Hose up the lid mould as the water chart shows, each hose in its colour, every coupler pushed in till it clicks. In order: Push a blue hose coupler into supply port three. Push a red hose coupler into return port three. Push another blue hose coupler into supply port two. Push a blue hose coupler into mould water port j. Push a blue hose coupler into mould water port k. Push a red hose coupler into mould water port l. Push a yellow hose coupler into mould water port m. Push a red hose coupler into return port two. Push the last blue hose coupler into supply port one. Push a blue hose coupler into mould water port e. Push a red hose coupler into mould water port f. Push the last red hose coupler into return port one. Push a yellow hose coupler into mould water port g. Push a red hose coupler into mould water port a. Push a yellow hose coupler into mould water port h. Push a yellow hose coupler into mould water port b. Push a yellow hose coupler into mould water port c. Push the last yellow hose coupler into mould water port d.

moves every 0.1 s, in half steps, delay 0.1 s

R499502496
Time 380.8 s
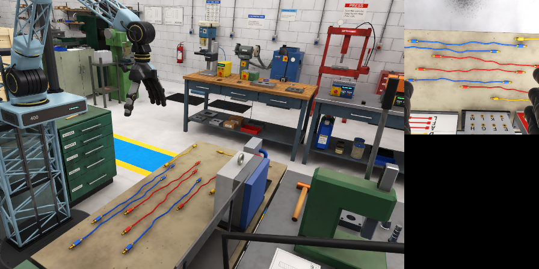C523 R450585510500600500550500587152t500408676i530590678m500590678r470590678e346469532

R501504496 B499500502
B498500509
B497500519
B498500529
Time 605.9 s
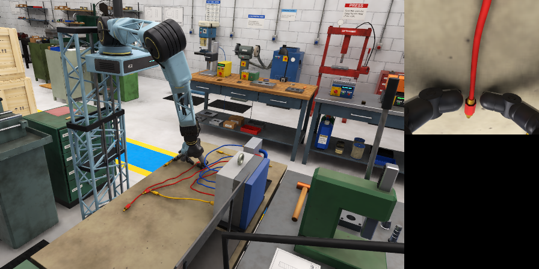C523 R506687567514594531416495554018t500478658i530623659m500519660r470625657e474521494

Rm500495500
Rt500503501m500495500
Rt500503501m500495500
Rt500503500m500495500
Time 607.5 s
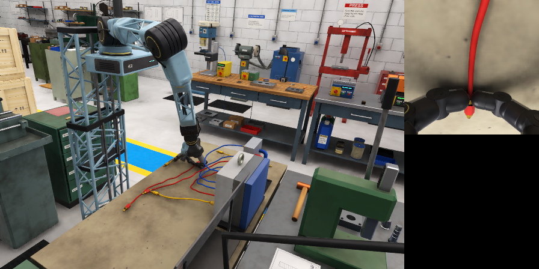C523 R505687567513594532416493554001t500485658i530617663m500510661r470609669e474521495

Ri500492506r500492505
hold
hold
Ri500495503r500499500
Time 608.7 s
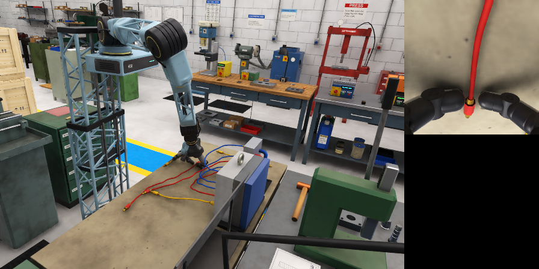C523 R506687567514594532416494554016t500480658i530624657m500518660r470623659e474521495

R500504500
R500506500498500498500t500503500m500498500
R500506500t500505501m500495500
Rt500504501i500499501m500495500
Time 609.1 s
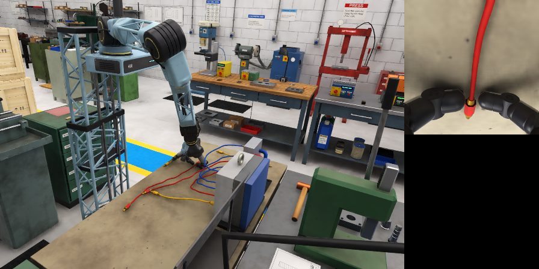C523 R506688567514594531416495554014t500481657i530626655m500518660r470619662e473521494

Rt500504501m500495500
Rt500503501m500495500
Rm500495500
Rt500503501m500495500
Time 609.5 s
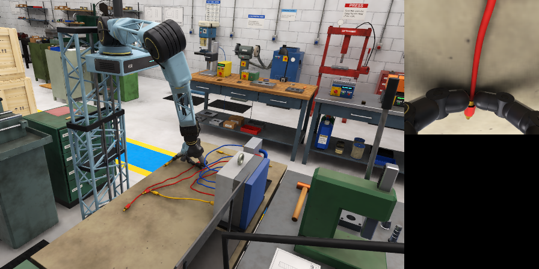C523 R506688567514594531416495554003t500485657i530626655m500512660r470619662e473522494

Rt500499500m500498499
Rt500503498i500496504m500493496r500503497
Rt500507496i500493506m500487492r500499500
Rt500509496m500485491r500496503
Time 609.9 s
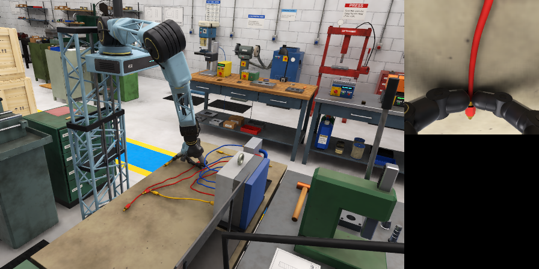C523 R506688567514594531416495554001t500485657i530626656m500510660r470618662e473522494

Ri500493506r500494504
Ri500493506r500496503
Ri500493506r500498502
Ri500493506
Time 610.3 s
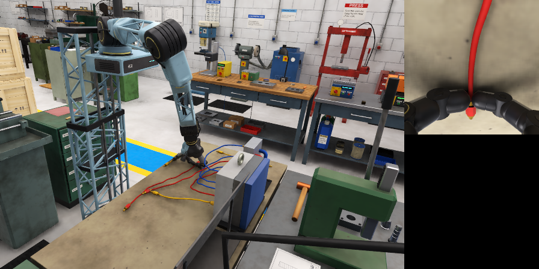C523 R506688567514594531416494554001t500486657i530623658m500510661r470608670e474521494

R500500500i500492506r500500499
R500480500
R500456502500504498500t500509495i500492506r500497502
R500430500502512500500t500508496i500492505m500487492r500492504
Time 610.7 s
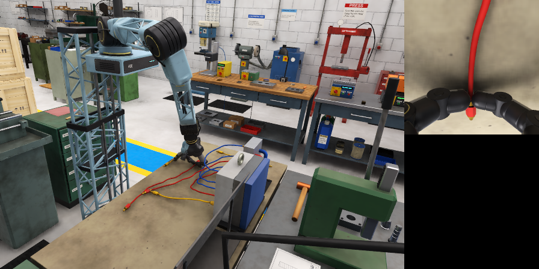C523 R506685567514594531416495554000t500486658i530616664m500509660r470607670e474520494

R500416498501522504500t500505497i500492505m500491495
R500406498501528504500i500492505m500492496r500495502
R500402498503532505500i500492505m500490495r500495502
R502406490505534505500t500506497i500492505m500489494r500495502
